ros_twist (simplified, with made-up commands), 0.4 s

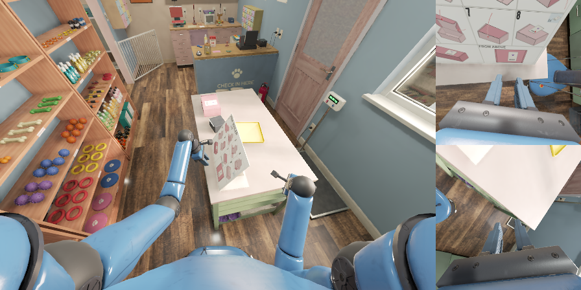R 415 -339 1060, 42 -21 -89, 79 -39 47, 28. L 580 68 1026, 0 -39 -92, -100 1 0, 28. Base. Head 0 50. Camera 107 0 1738, 64 0 -77, 0 -100 0

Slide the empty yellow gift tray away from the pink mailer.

right_twist: {linear: {x: 0.000, y: 0.000, z: 0.000}, angular: {x: 0.00, y: 0.00, z: 0.00}}
right_gripper: {position: 0.028}
left_twist: {linear: {x: 0.000, y: 0.000, z: 0.000}, angular: {x: 0.00, y: 0.00, z: 0.00}}
left_gripper: {position: 0.028}
cmd_vel: {linear: {x: 0.053, y: -0.275}, angular: {z: 0.420}}
head: {pan: 0.00, tilt: 0.00}
